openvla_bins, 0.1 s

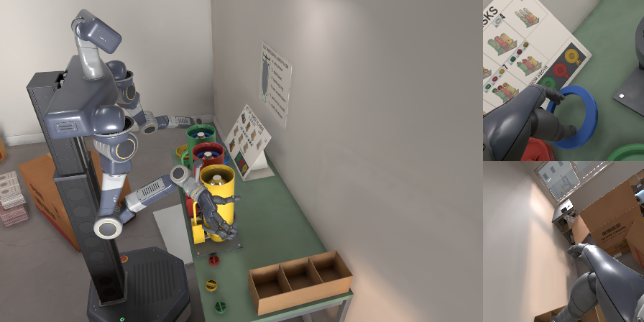R -12 173 1063, 94 30 14, -8 61 -79, 96, tips 16 -26 115, 21 120 115, 4 120 116, -12 120 113, -28 116 94. L -149 -25 1957, -1 83 56, -100 -4 4, 57, tips 19 -27 127, 22 -101 126, 8 -98 126, -10 -40 66, -21 -39 60. Base. Camera 1779, 2 -82 -57

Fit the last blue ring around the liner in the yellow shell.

128 128 128 128 128 128 255 128 128 128 128 128 128 128 128 128 128 128 128 128 128 128 133 115 112 127 133 132 255 128 128 128 128 128 128 128 128 128 128 128 128 128 128 128 128 128 128
